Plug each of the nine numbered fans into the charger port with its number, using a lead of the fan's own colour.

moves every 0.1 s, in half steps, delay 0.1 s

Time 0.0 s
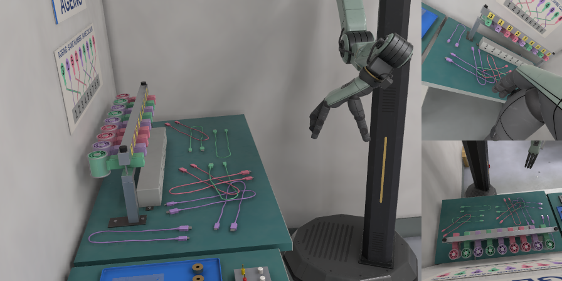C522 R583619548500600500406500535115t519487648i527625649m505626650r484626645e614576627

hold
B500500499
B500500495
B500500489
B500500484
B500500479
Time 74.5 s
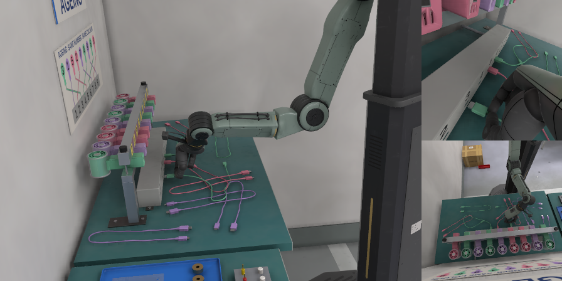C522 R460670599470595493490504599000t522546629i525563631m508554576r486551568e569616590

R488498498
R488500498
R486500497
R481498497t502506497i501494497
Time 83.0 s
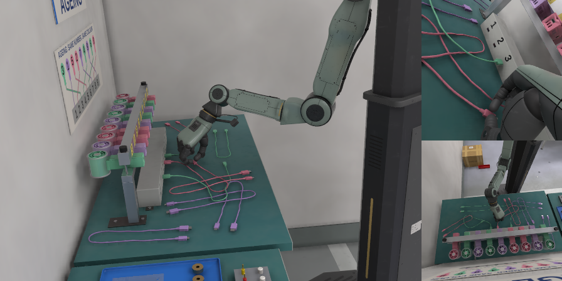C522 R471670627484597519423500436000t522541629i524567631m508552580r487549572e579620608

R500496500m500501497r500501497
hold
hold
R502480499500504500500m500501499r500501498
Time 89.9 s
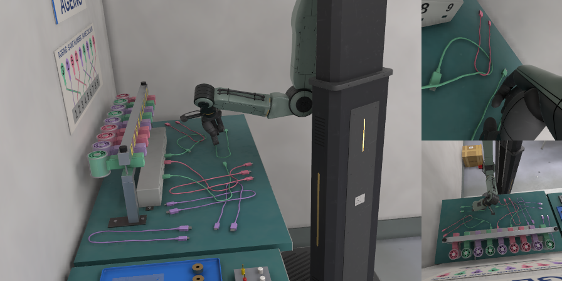C522 R492668667525597502489501599011t522535629i523578630m508552589r487548579e570623642

hold
hold
hold
hold
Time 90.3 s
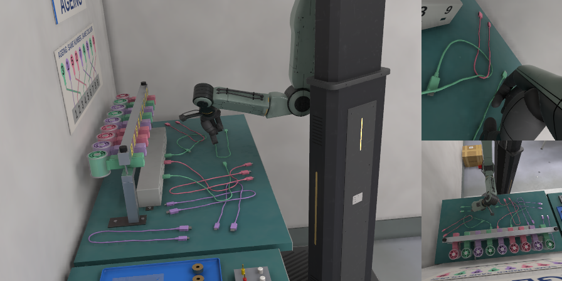C522 R492668668525597502489501599011t522535629i523578630m508552589r487548579e570623643

hold
hold
hold
R500492500e500494500
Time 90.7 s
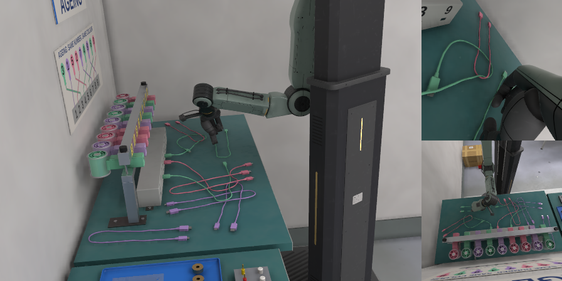C522 R491668668525597502489501599011t522535629i523578630m508552589r487548579e570623643

R500480500e500478500
R500464500e500464500
R500452500e500458500
R500448500e498458501
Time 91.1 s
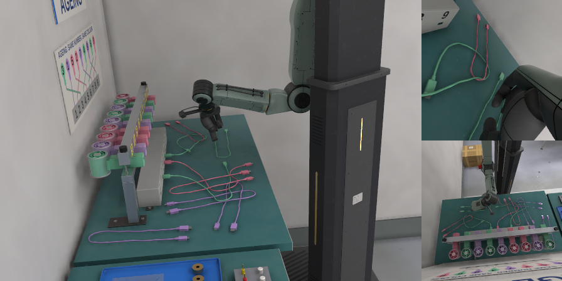C522 R491664668525597502489501599011t522535629i523578630m508552589r487548579e570619643

R500454500e498458501
R500458500e500458500
R500460500e500458500
R500466500e500458500
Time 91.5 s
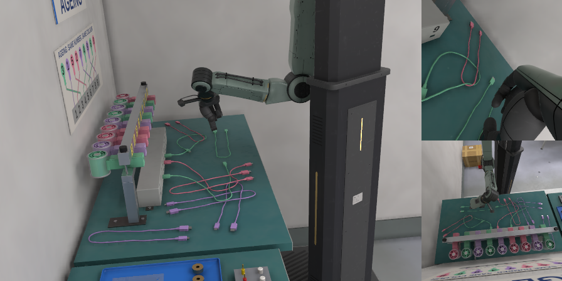C522 R491653668525597502489501599011t522535629i523578630m508552589r487548579e570609643

R500480500e502468499
hold
hold
hold
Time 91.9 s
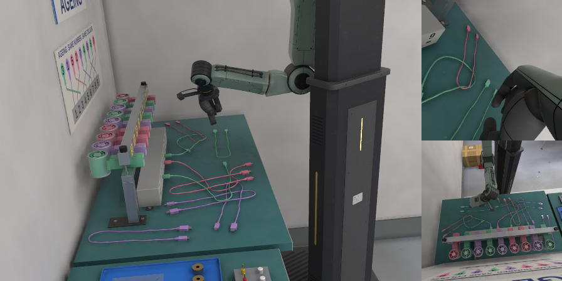C522 R491648668524597502489501599011t522535629i523578630m508552589r487548579e570603643

hold
R500498500
R496500500501492502500t500503500i500497500
R487502501499480503500t500504500i500495501
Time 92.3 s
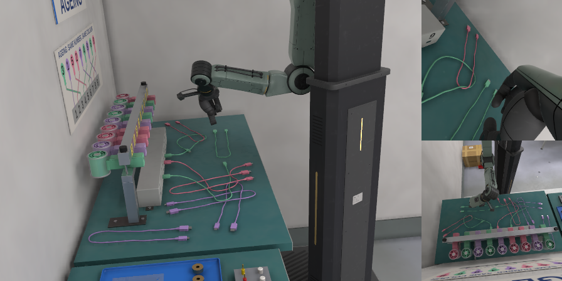C522 R491648668524597502489501599011t522535629i523578630m508552589r487548579e570603643

R478504500498470505500
R469506498499460507500t500499500i500499500
R460508493498450510500t500501498i500498498m500500499r500500499
R453512492496444510500t500499500i500499500m499500500r500500501
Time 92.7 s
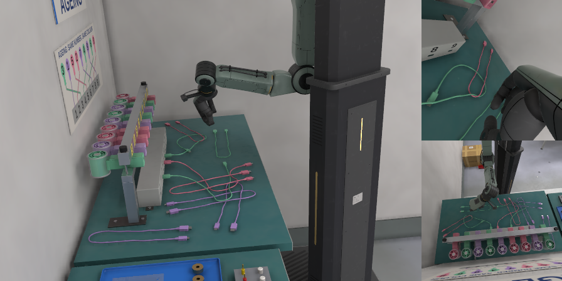C522 R485650668520598507463501593006t522538629i524574631m508552589r487548579e574603644

R451514488494440511500t500499500i500499500
R454514483493438509500t500501499i500497499m500500499r500500499
R459512480491438510500t500500501i500500499m500500501r500500501
R464512476491438510500t500502500i500501500r500500501
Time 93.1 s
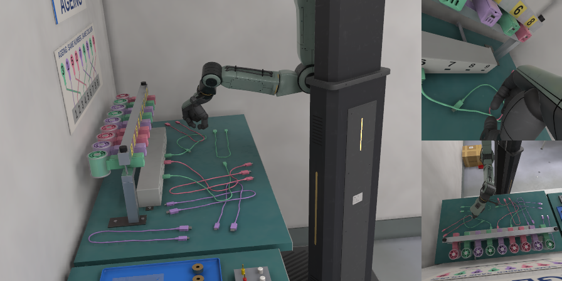C522 R475653665511599509426502567004t522538628i524572630m508552588r487548579e579603644

R473512472490438508500i500501501r500500501
R479512470490440507500
R484510468488442507500
R492510464489444505500
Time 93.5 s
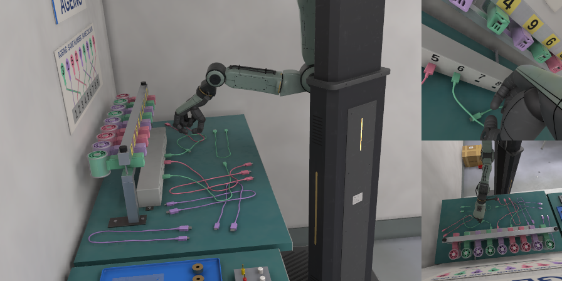C522 R469655658503600505404501527004t522540628i524573631m508552590r487548580e583603643

R497510462488444503500
R504510457487442501500
R509510455487440501500
R516508450488438498500
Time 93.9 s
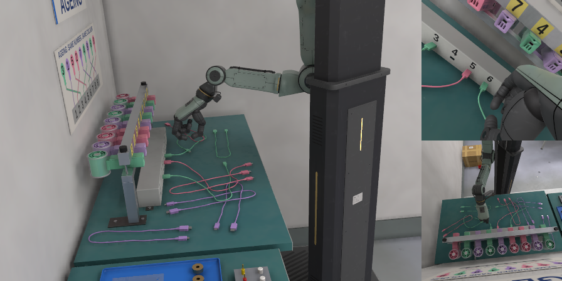C522 R469658649501600498401501484004t522540628i524573631m508552590r487548580e582603642

R525508446488438497500
R532508443487438495500
R540506440489438494500
R548506439490438491500
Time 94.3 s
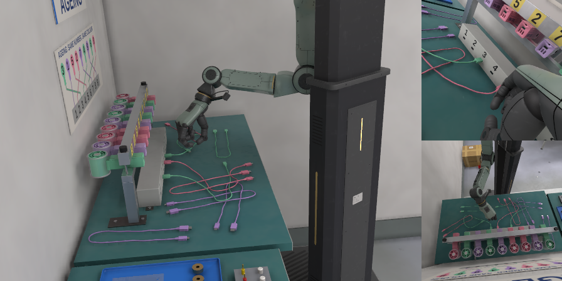C522 R475660637506600492419500441004t522540628i524573631m508552590r487548580e577603643

R553506436492438490500
R559504434492438490500
R566506431491438489500
R571506431493436488500
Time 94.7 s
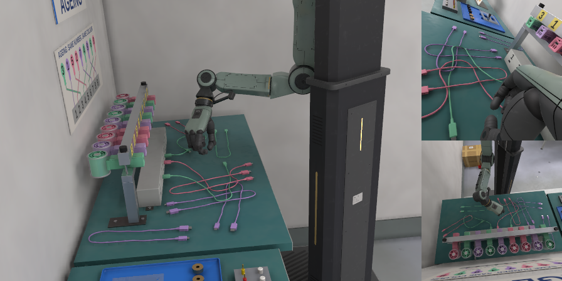C522 R488661623515599493454501411004t522540628i524573631m508552590r487548580e573603644

R573506432495438487500
R571508437497442488500
R566510446497446488500
R556512457498454490500
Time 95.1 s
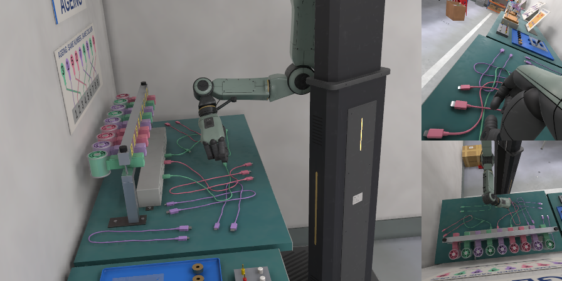C522 R503663610525597500498501400004t522540628i524573631m508552590r487548580e571603644

R544518466500462489500
R526524480499472492500
R511524491498484496500
R506514498499494498500
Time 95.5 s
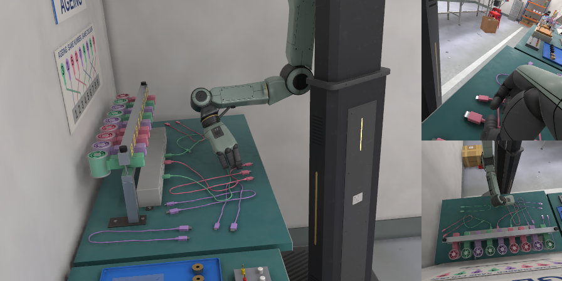C522 R511667604529595507523500403004t522540628i524573631m508552590r487548580e567603643

hold
hold
hold
R501516502
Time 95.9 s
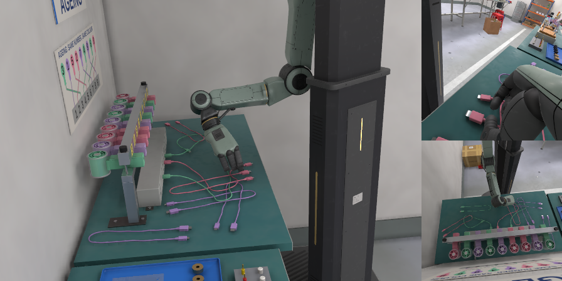C522 R512668604529595508525500403004t522540628i524573631m508552590r487548580e566603642

R502532506500502500500
R502530504
R501520502
R500514500
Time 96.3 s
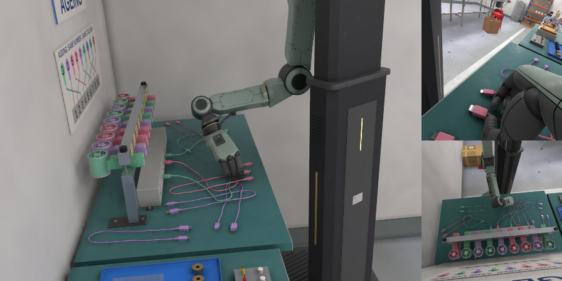C522 R512674604530595507524500403004t522540628i524573631m508552590r487548580e566603642

R500512500500500500500
hold
Rt500500501
hold
hold
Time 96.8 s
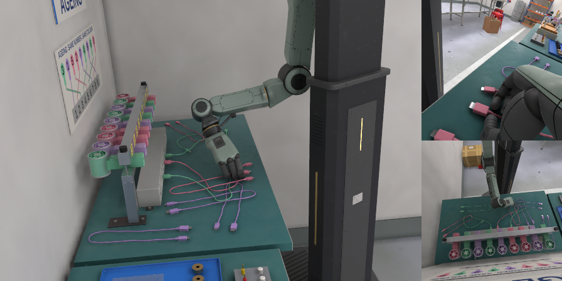C522 R512675605530595507524500403003t523540628i524573631m508552590r487548580e565603642

Rt499502501i500497500
Rt499504500i500495500
hold
Rt500503500i501495500
Rt500503501i501495500
Ri501495500
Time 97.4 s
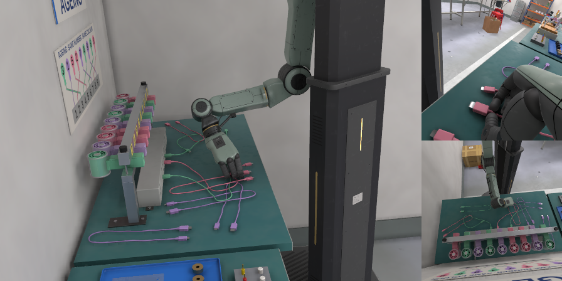C522 R512675605530595507524500403000t522544628i525568631m508552590r487548580e565603642

Rt500499501i500499500
Rt500502499i500497498m500500499r500500499
Rt500503498i500496497m500500497r500500497
Rm500500496r500500496
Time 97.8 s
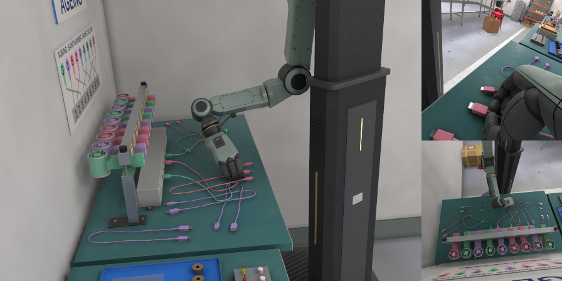C522 R512675605530595507524500403000t523545628i525565631m508552590r487548580e565603642

R502498499t500503499m500500496
R502492499m500500497r500501497
R500486500m500500497
R500482500m500501497r500501497
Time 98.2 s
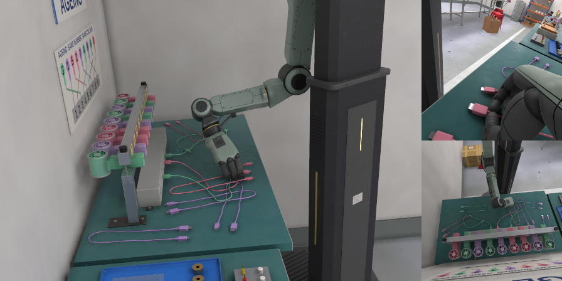C522 R512675604530595507524500403000t522545628i525564630m508552585r487549576e566603642

R500480500m500500497r500501497
R500480500m500500497r500501497
R500484500m500500497r500501497
hold
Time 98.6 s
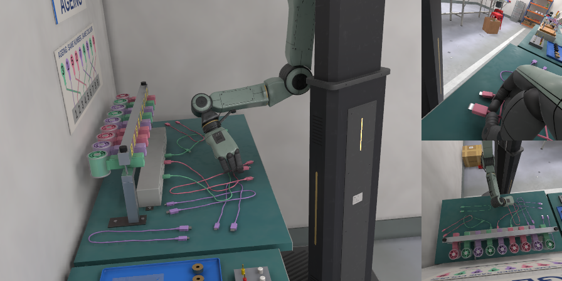C522 R512670604530595507524500403000t522545628i525564630m508552581r487550572e567603642

hold
hold
R496484500500508500500
R490470498500518500500
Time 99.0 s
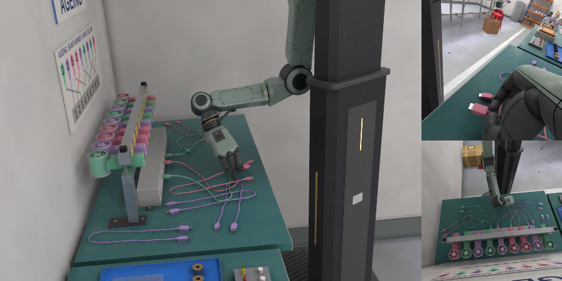C522 R512669604530595507523500403000t522545628i525564630m508553579r487551570e567603642

R482474494500530500500
R472486490500542500500m500501499
R459494485499552498500
R449500482499558498500
